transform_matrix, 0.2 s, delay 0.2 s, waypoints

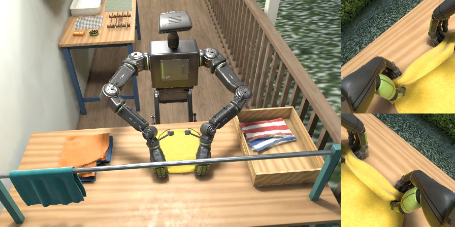R 592 -93 818, -6 14 -99, 98 19 -3, 34, tips 15 21 125, 21 70 126, 4 69 126, -12 70 122, -28 71 109. L 593 80 818, -7 -14 -99, -98 19 4, 32, tips 15 -23 124, 21 -69 125, 4 -70 125, -13 -70 122, -28 -71 109. Base. Camera 1617 -79 2119, -75 2 -66, 6 100 -3
right matrix: -0.186 0.981 -0.059 0.592 0.972 0.192 0.137 -0.093 0.146 -0.031 -0.989 0.818; gripper: 0.034; thumb: 0.015 0.021 0.125; index: 0.021 0.070 0.126; middle: 0.004 0.069 0.126; ring: -0.012 0.070 0.122; little: -0.028 0.071 0.109
left matrix: -0.184 -0.981 -0.067 0.593 -0.971 0.192 -0.143 0.080 0.154 0.039 -0.987 0.818; gripper: 0.032; thumb: 0.015 -0.023 0.124; index: 0.021 -0.069 0.125; middle: 0.004 -0.070 0.125; ring: -0.013 -0.070 0.122; little: -0.028 -0.071 0.109
base: 0.000 0.000 0.000

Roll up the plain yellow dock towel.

right matrix: -0.187 0.980 -0.061 0.600 0.971 0.194 0.140 -0.091 0.149 -0.034 -0.988 0.818; gripper: 0.000; thumb: 0.018 0.052 0.115; index: 0.020 0.049 0.120; middle: 0.005 0.055 0.122; ring: -0.012 0.058 0.122; little: -0.028 0.060 0.109
left matrix: -0.185 -0.980 -0.073 0.600 -0.971 0.194 -0.139 0.077 0.151 0.046 -0.988 0.818; gripper: 0.021; thumb: 0.016 -0.033 0.123; index: 0.021 -0.062 0.124; middle: 0.004 -0.063 0.125; ring: -0.013 -0.062 0.122; little: -0.028 -0.064 0.109
